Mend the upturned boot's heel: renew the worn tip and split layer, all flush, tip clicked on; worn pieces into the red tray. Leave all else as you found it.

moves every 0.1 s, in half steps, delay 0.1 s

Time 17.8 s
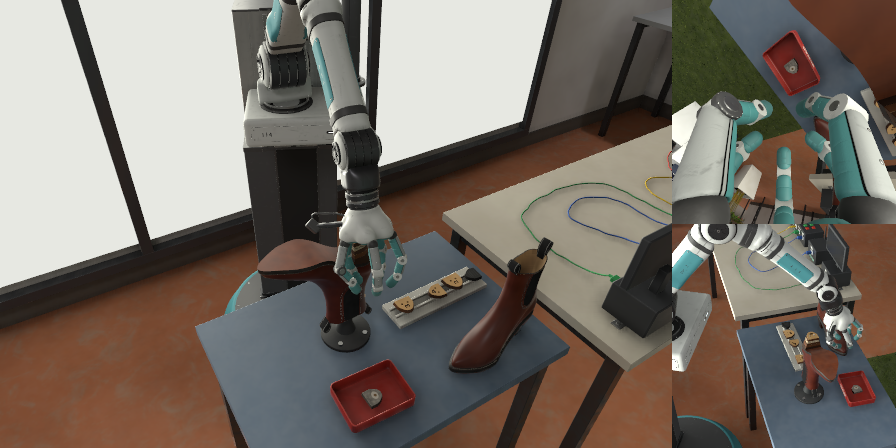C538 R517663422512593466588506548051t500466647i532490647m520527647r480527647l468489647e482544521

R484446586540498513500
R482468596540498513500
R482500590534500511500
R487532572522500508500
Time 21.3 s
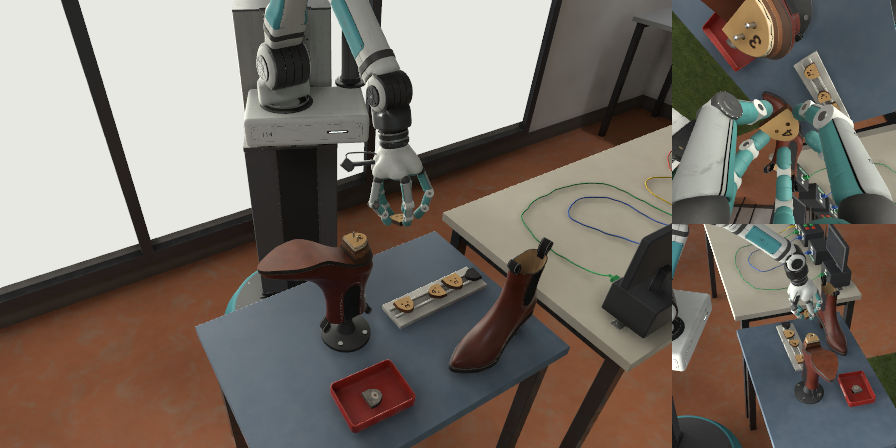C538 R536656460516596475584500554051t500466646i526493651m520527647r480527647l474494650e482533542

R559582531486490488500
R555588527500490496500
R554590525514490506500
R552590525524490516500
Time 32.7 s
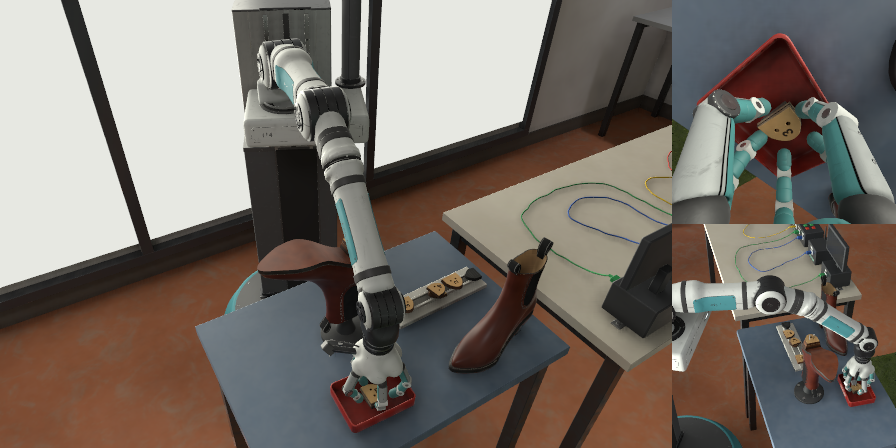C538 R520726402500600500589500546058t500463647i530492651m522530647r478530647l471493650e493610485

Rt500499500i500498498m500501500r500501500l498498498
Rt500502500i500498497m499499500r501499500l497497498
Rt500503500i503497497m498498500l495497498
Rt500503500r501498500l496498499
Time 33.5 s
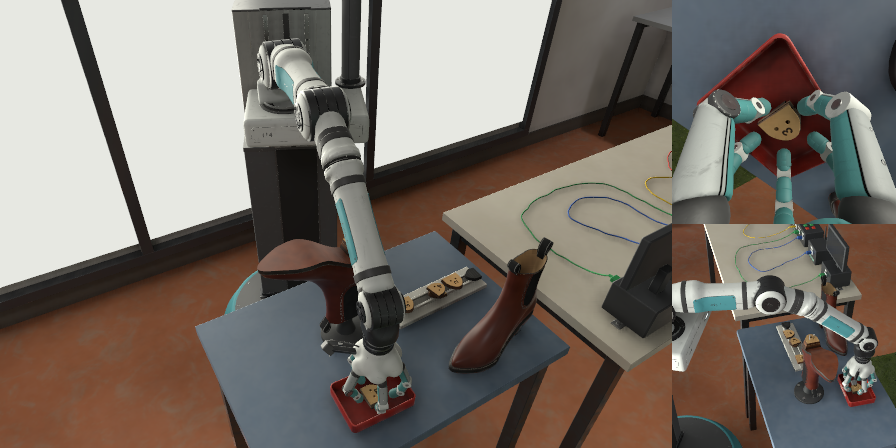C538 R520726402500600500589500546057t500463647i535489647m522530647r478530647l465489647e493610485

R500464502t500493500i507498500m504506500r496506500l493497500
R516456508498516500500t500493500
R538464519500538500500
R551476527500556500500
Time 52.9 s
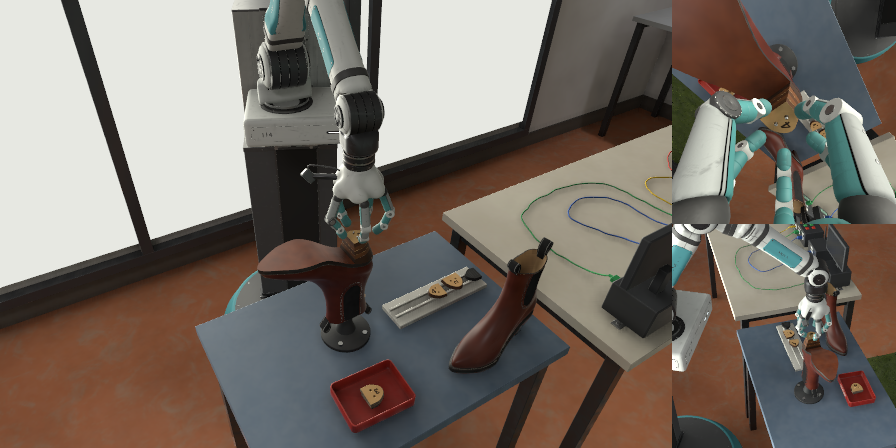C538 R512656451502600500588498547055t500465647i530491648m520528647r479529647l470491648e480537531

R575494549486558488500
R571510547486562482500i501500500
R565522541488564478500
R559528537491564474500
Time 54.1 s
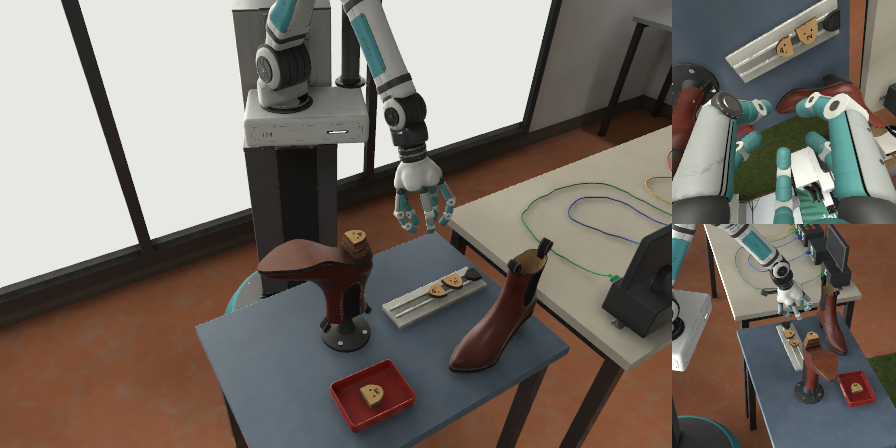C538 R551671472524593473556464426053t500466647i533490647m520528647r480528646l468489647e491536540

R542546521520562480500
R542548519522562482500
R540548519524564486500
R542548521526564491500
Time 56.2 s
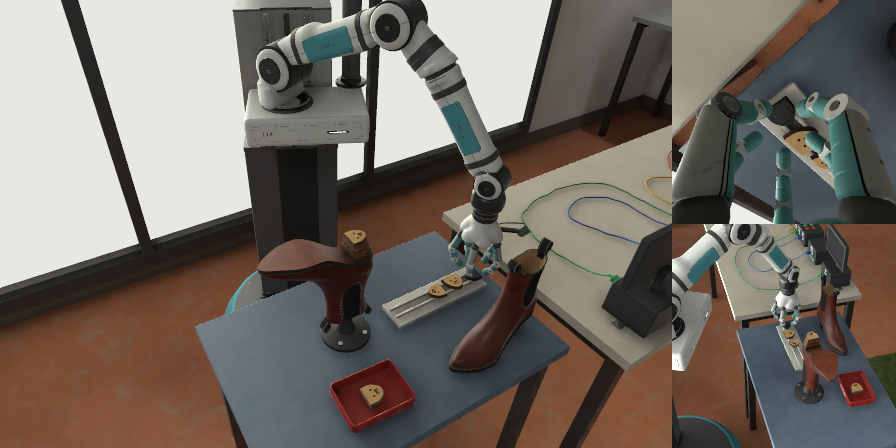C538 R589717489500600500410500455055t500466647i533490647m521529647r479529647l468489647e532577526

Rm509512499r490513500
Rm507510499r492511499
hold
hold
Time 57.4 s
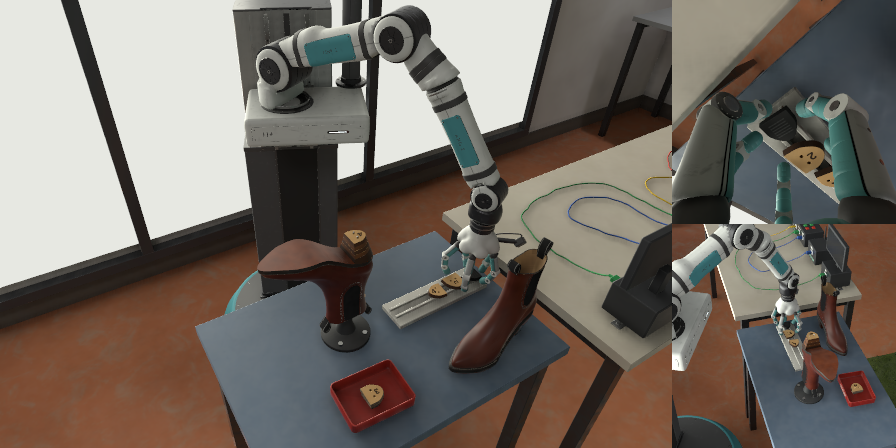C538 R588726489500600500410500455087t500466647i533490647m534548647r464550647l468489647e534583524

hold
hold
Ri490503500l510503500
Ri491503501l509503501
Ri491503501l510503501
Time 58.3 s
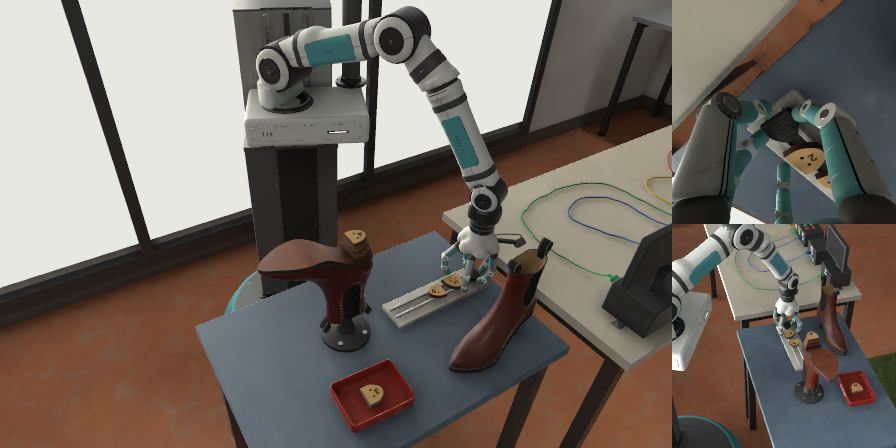C538 R588726490500600500411500455087t500466647i525493650m534548647r464550647l475493650e534583524

hold
Rl514502495
Rl515501495
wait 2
R496484502
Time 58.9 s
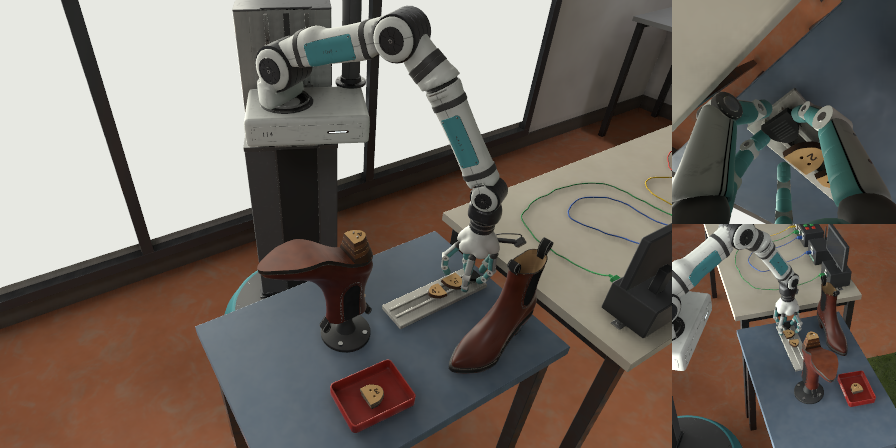C538 R588726489500600500410500455087t500466647i525494650m534548647r464550647l475495650e534583524

R496466502500498500500
R490448498498488498500
R478436492496474498500
R462426483492458494500
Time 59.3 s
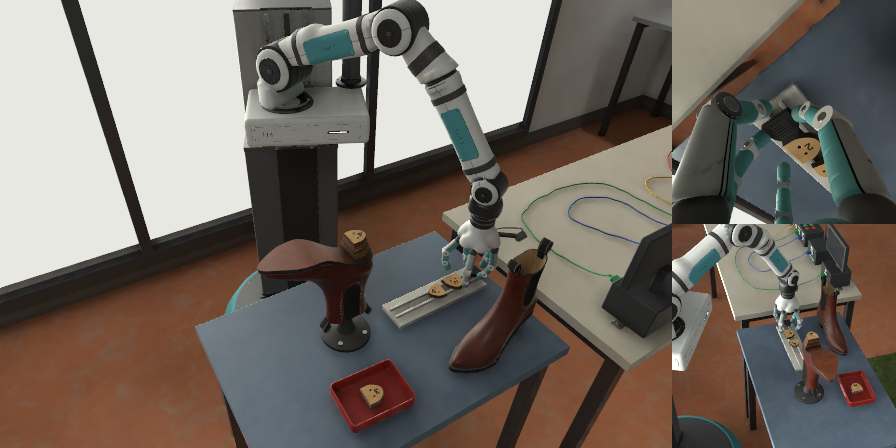C538 R587720489501600500412501452087t500466647i525494651m534548647r464550647l475495651e532578525

R448422477486446488500
R442426477482440486500
R444434479478440488500
R448440479476440492500
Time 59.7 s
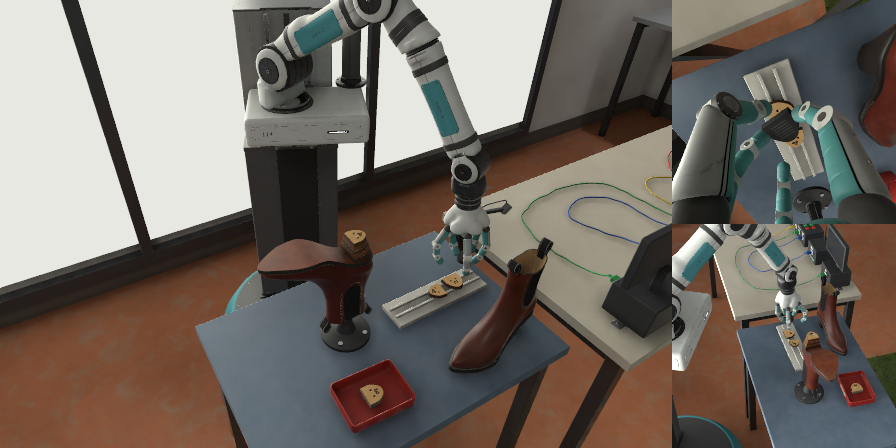C538 R578704484510599492436501423087t500466647i525494651m534548647r464550647l475495651e521561527

R450444481474440495500
R452446481474440499500
R454446481474440501500
R456446483474438505500
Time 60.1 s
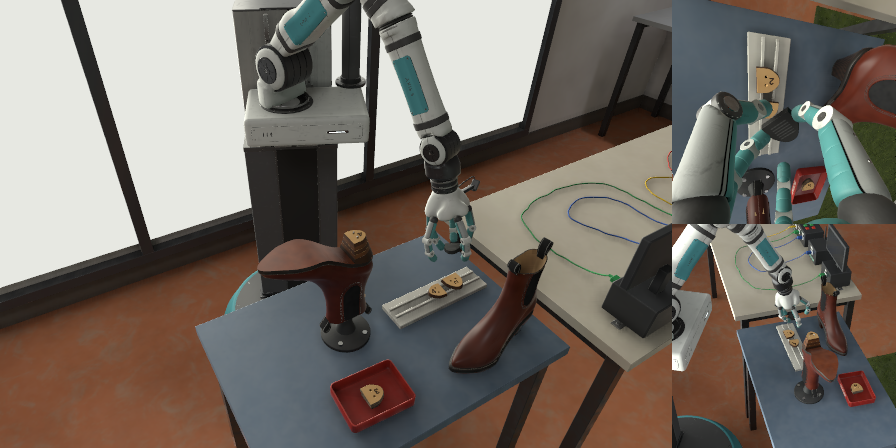C538 R568692479521596481475486404087t500466647i525494651m534548647r464550647l475495651e509549531

R456446483476438510500
R458446483478440516500
R458446481480440518500
R458448481482440520500
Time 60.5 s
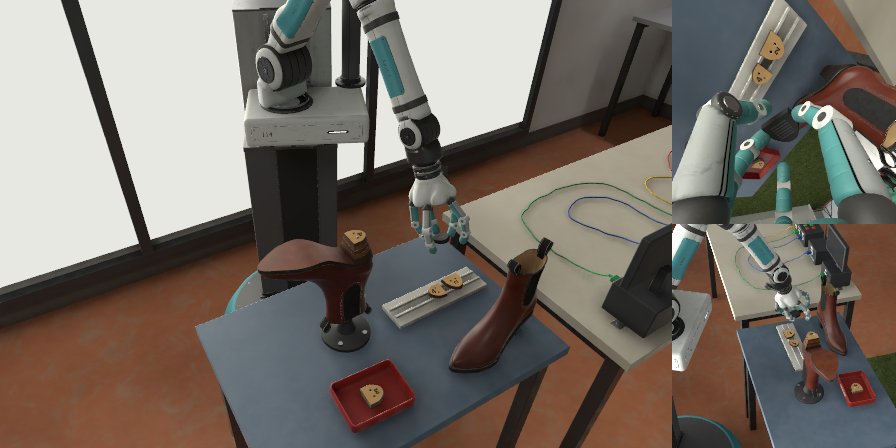C538 R559681475525593475521469407087t500466647i525494651m534548647r464550647l475495651e499541535

R456448481482440522500
R456448481484440522500
R456448479486440522500
R454450479490440526500
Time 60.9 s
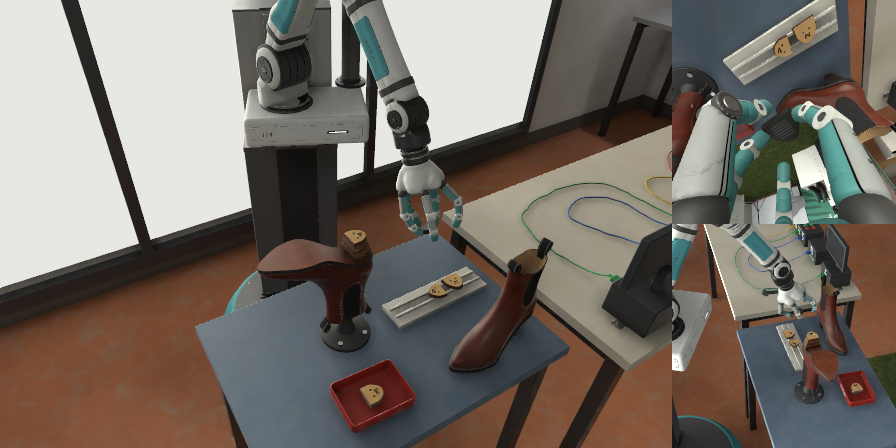C538 R550670471523593473563464431087t500466647i525494651m534548647r464550647l475495651e490536540

R454452479493440528500
R452454477497440528500
R449454473501440526500
R443458471507440526500
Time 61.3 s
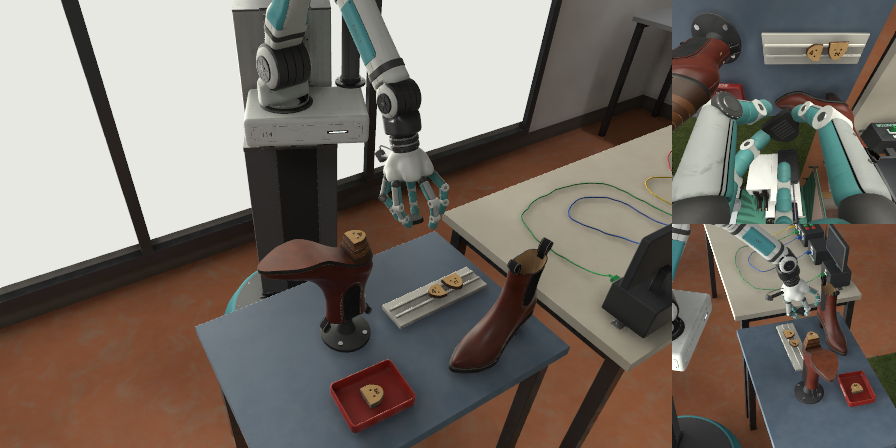C538 R541660466517596477592476469087t500466647i525494651m534548647r464550647l475495651e484533543

R439462469509440526500
R433468467512440522500
R427476463516440520500
R421492460516444516500
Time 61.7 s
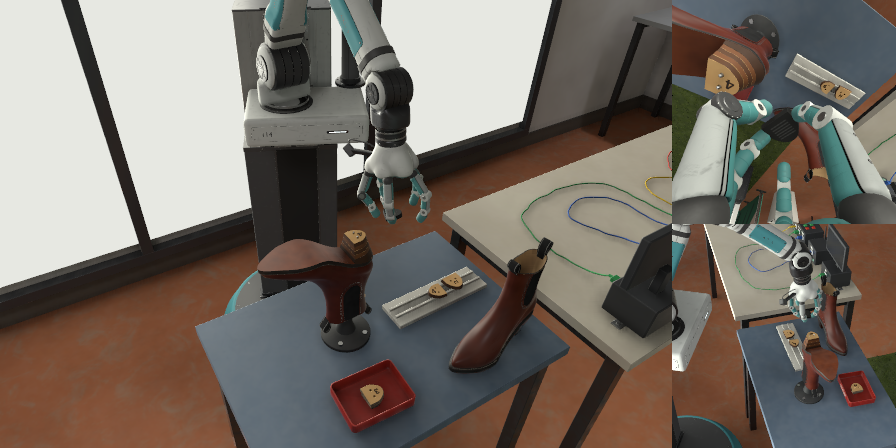C538 R527652459507599489599495512087t500466647i525494651m534548647r464550647l475495651e481534540

R425504461512450510500
R445516473508464506500
R466520487502478502500
R486514496500488500500
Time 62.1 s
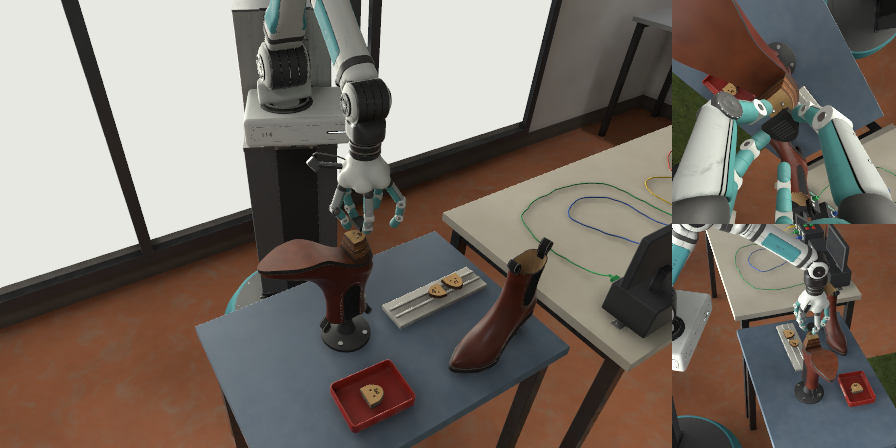C538 R513652451500600500589500546087t500466647i525494651m534548647r464550647l475495651e480537532

hold
R498498502
hold
R496500502498502500500
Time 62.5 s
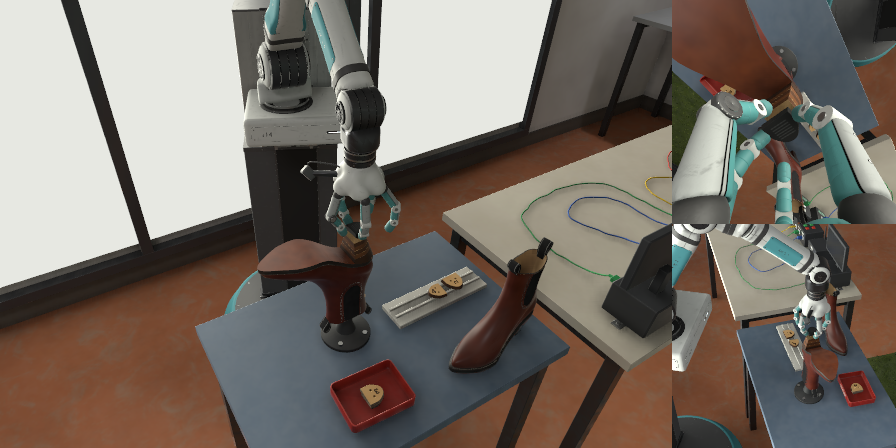C538 R511654450500600500586500551087t500466647i525494651m534548647r464550647l475495651e480537531

R496510502498506500500
R494520504500508498500
R496516502
hold
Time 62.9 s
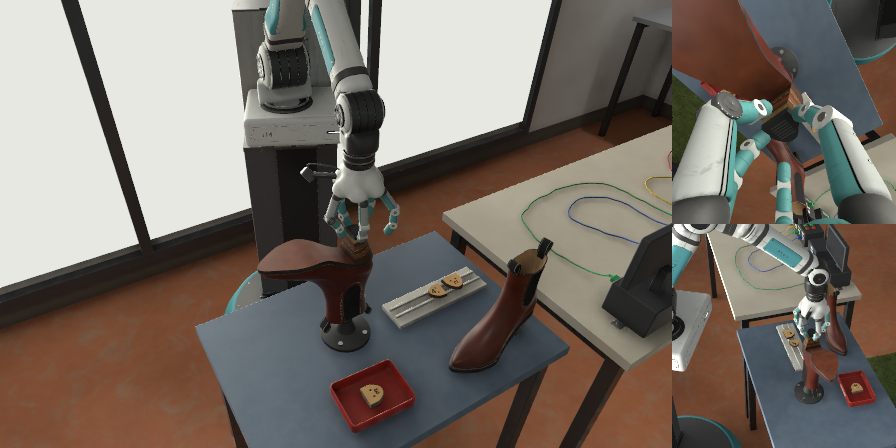C538 R511657450501600500588500548087t500466647i525494651m534548647r464550647l475495651e480538530

hold
hold
Rt500512500m493490500r506491500
Rt500514500m494490503r508489502
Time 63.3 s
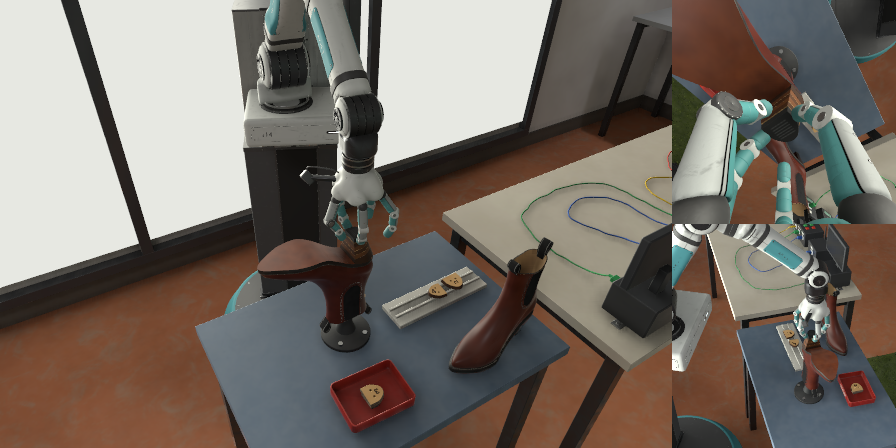C538 R510658450501600500588499547087t500466647i525494651m534548647r464550647l475494651e480538530

Rm495493504r505493504
Rm495493503r505493503
Rt500507498m494492503r506493503
Rt500510497m493490501r507491502
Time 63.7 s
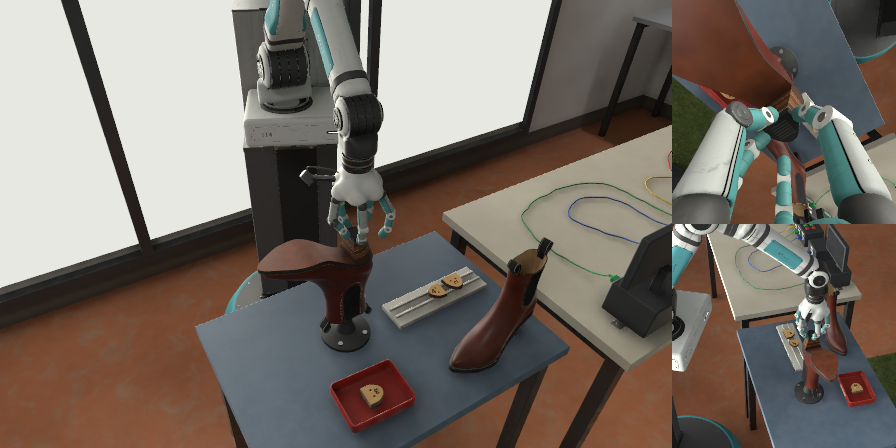C538 R510658450501600500588499547067t500476648i525494651m529540650r470541650l475495651e480538530

Rt500513495m492489500r507490501
Rt500514494m491487499r508489500
hold
R500498504
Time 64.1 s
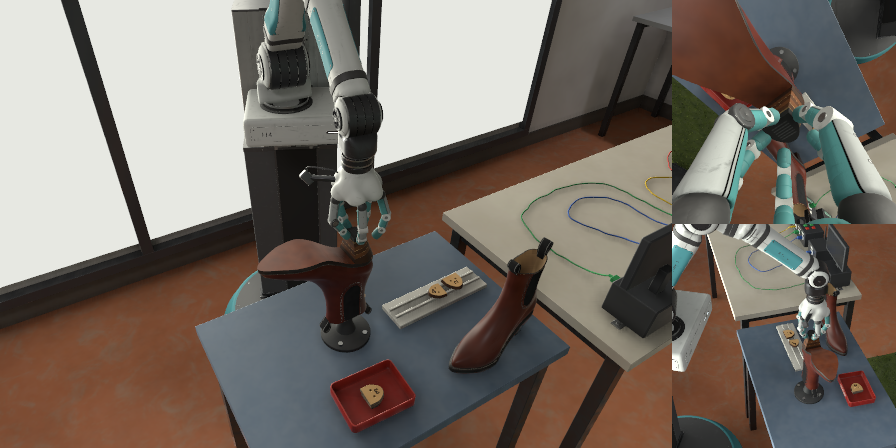C538 R510658450501600500588499547046t500479648i525495650m520528651r478531651l475496650e480538530

hold
hold
hold
hold
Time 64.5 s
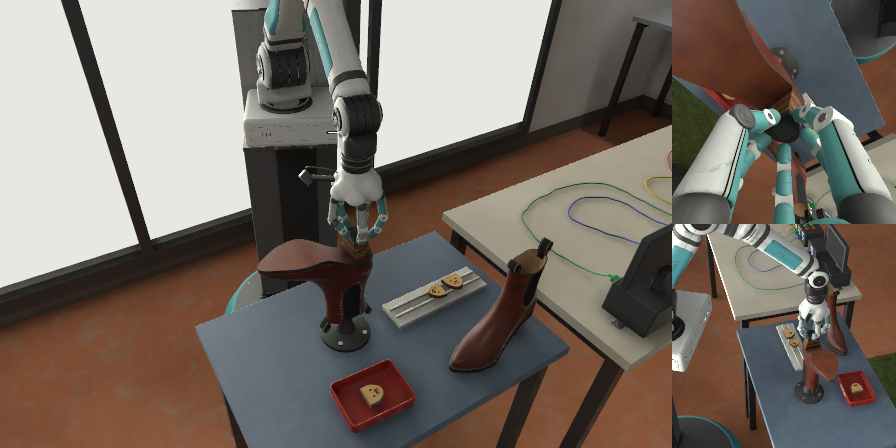C538 R510658450501600500588500547037t500479648i525496650m516522651r481526651l475497650e480538530

Rt500500499m492490496r510487496
Rt500500498
Rt500501497m489486494r509488496
Rt500505495m488485492r510487494l515501494
R498506502t500509494i486502494m487486491r511487493l515503494
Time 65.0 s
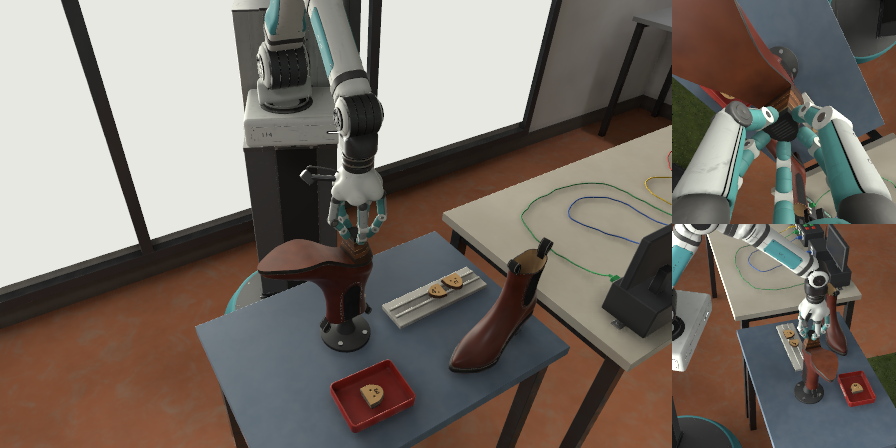C538 R511658450501600500588499547031t500476647i524494651m514518650r486518650l475494651e480538530

R496514502t500513494i486503494m488487492l516505493
R496520502
R496524502t500505500
R498524502t500508500
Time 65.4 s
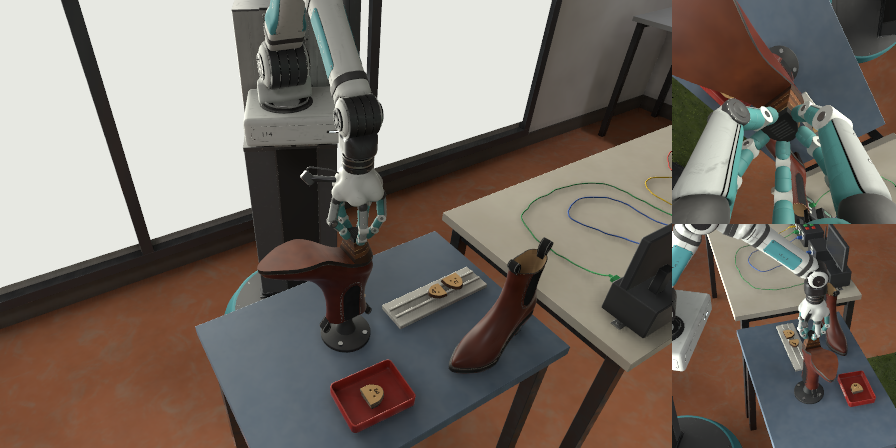C538 R511658450501600499588499547029t500476646i524493650m514516650r486517650l475494651e480538529

R496524502t500512500
Rt500517497
Rt500520494
Rt500523489
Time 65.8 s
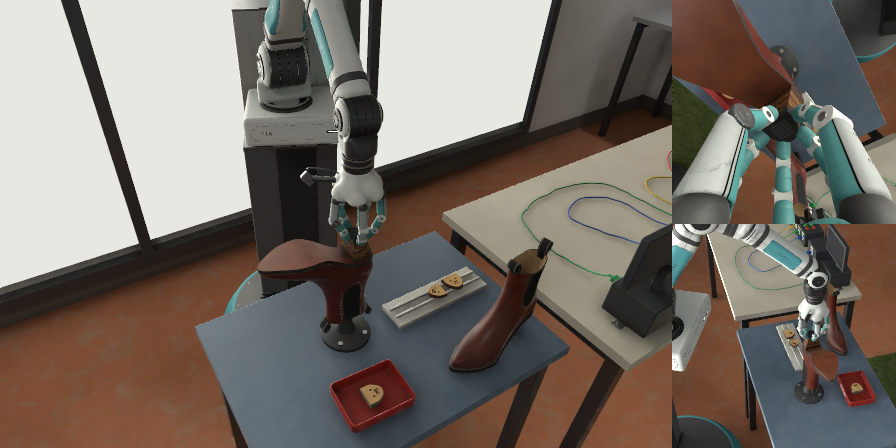C538 R511658450501600499588499547029t500476650i525494650m514517650r486517650l475494651e480538529

R498516502t500524484
R498508502
R500500502
R498494504
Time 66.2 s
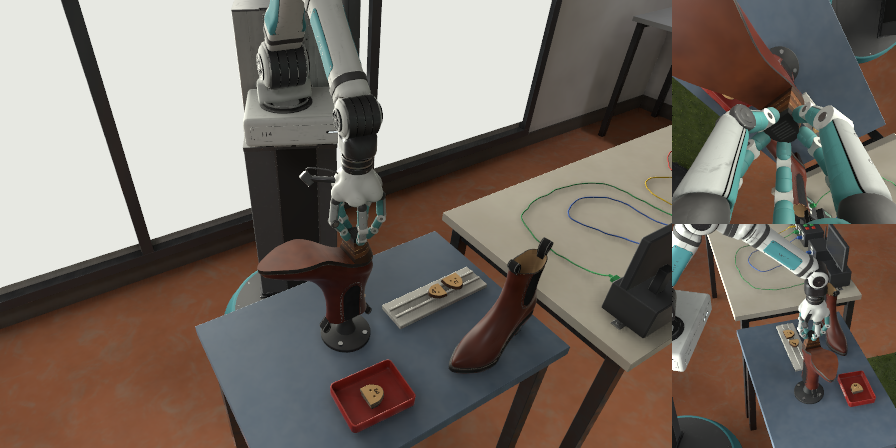C538 R510658450501600499588499547029t500478649i525495650m514518650r486518650l475495650e480538529

R498492504
hold
hold
Rt500501499i492501497m493492496r506492496l509502497
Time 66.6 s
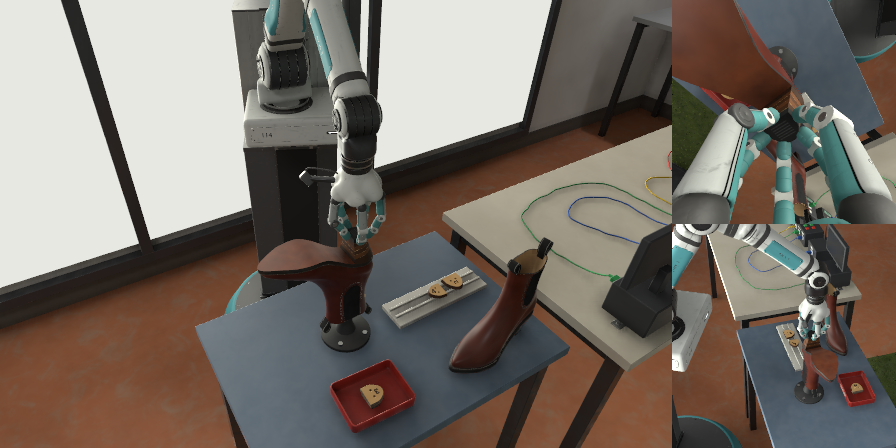C538 R510658450501600500588499547029t500478648i525495650m514518650r486518650l475495650e480538530

Rt500501500i499500500m499499500r501499500l501500500
Rt500500499i501500500m500501500r500501500l499500500
Rt500501500m501501500r500501500
R498496502t500501499i501500499m501501499r500501499l500500499
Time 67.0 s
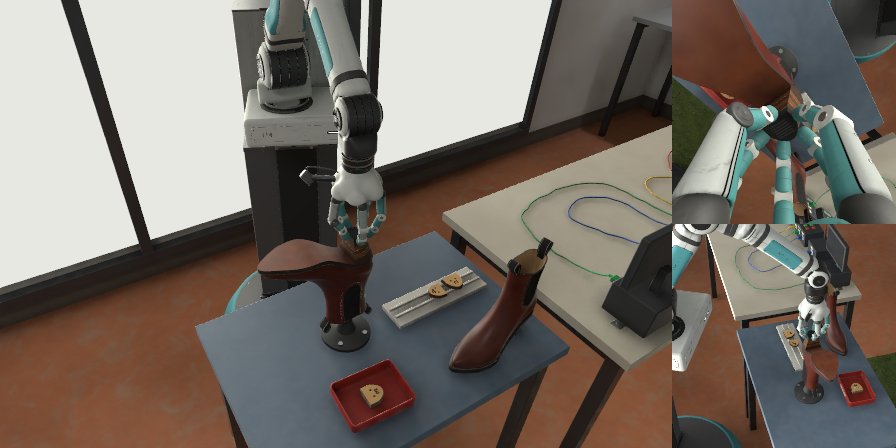C538 R510658450501600500588499547033t500475649i526494651m515519651r485519651l473494651e480538530

Rt500500499m501501499r500501499l500500499
Rt500497499i504498500m503504500r498504500l496499499
Rt500494498i504497498m503506498r497505498l496497497
R498494502t500500498i497499498m499500498r500500498l503499497
R498480502t500500499i498499498m499500498r500500498l503498498
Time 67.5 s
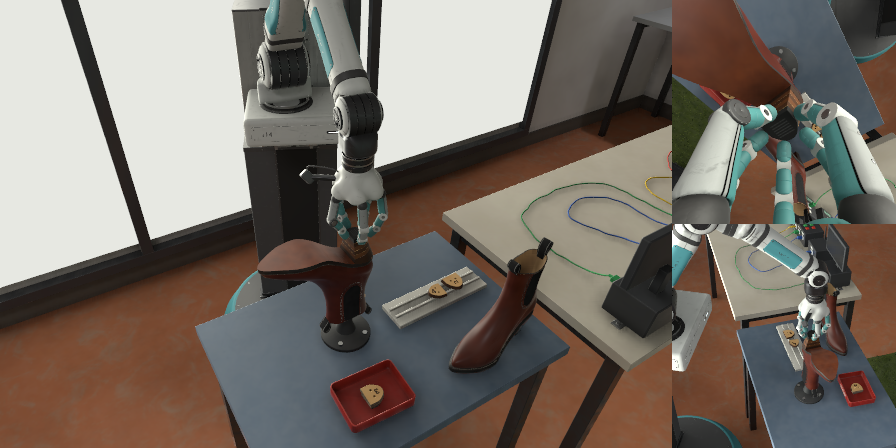C538 R510657450501600500588499547039t500472648i528493650m517522650r484522650l471494650e480538530

R496462504498500500500t500498500i500499499m501501499r499501499l500498499
R494444512490500498500t500494500i505498499m503505499r497505499l496497499
R490434526482500496500t500490500i508497499m505507499r495507499l492497499
R485432542472500489500t500489499i510496499m506509499r494509499l490497499
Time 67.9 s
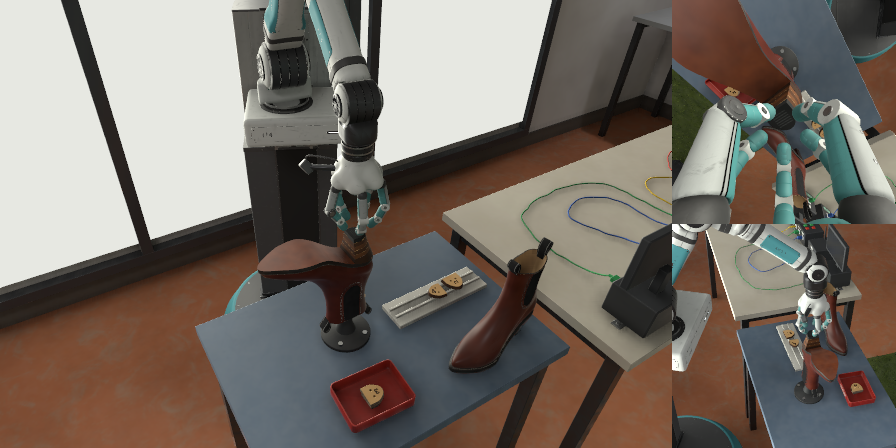C538 R510650451502600497588500547042t500470647i527492647m517523647r483523647l472491647e478535535

R481438550464500485500t500489500i511496500m507510500r493509500l489496500
R477442554458500485500t500489500i511496500m507510500r493510500l489496500
R477444554458500485500t500493500
R481454546464500487500t500497500
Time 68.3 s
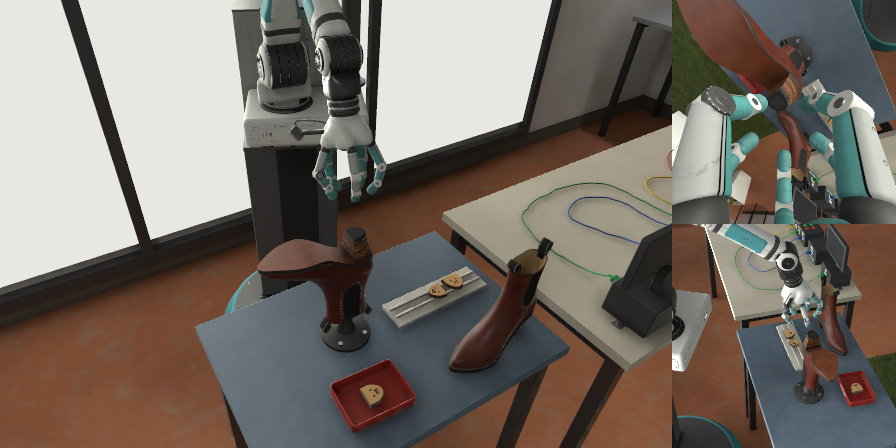C538 R507637460511595472588504547067t500457647i539488647m524533647r476533647l461487647e468528561

R487466534474502490500
R492480518486500494500t500501500
hold
hold
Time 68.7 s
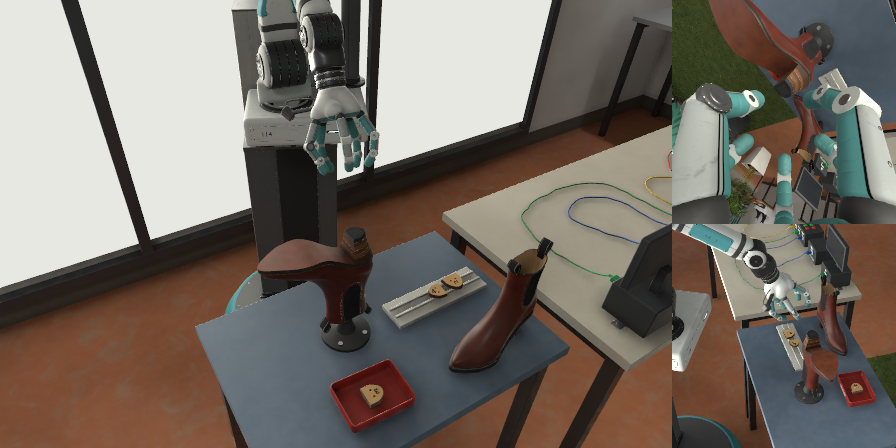C538 R504629467518586453589506545076t500454646i543486647m527537647r473537647l456486647e461528581

hold
hold
R498498502
hold
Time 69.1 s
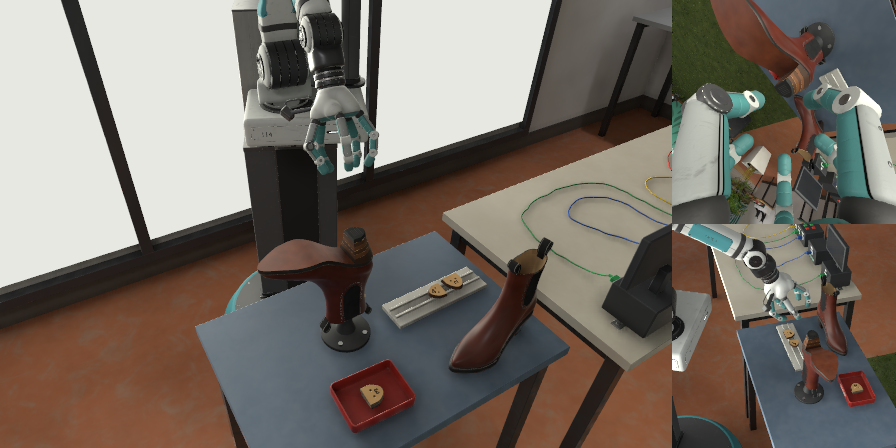C538 R504629467518586453589506546076t500454646i543486647m527537647r473537647l456486647e461528581

hold
hold
hold
hold
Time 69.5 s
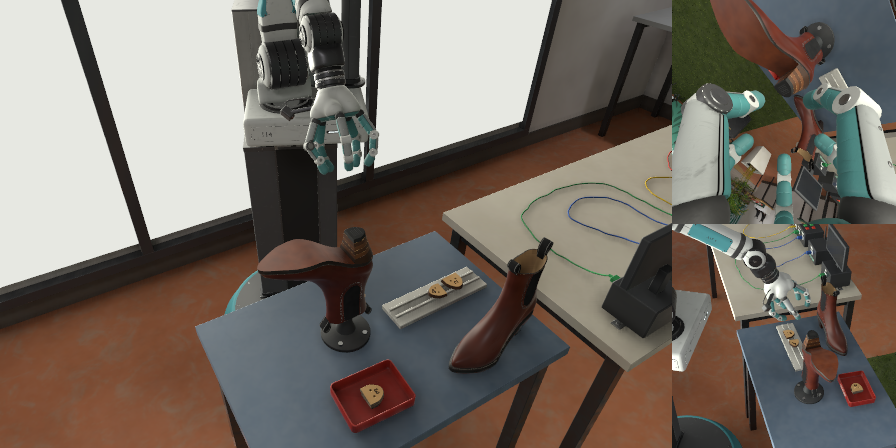C538 R504629467518587453589506546076t500454646i543486647m527537647r473537647l456486647e461528581

hold
hold
hold
hold
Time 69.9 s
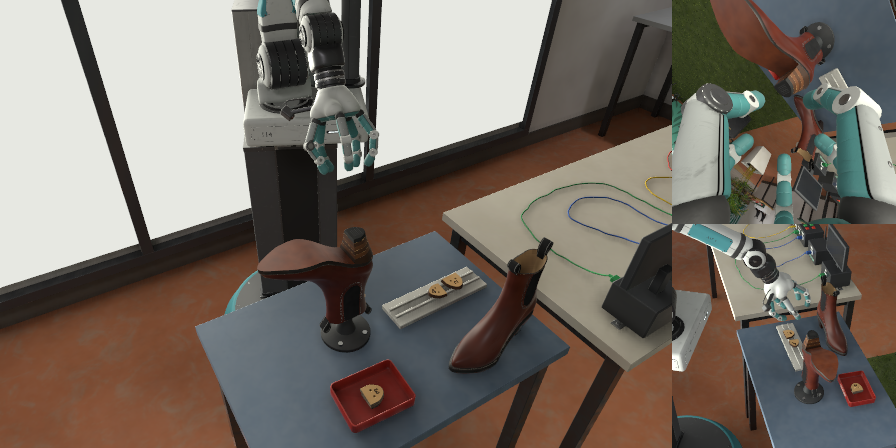C538 R504629467518587453589506546076t500454646i543486647m527537647r473537647l456486647e461528581

done
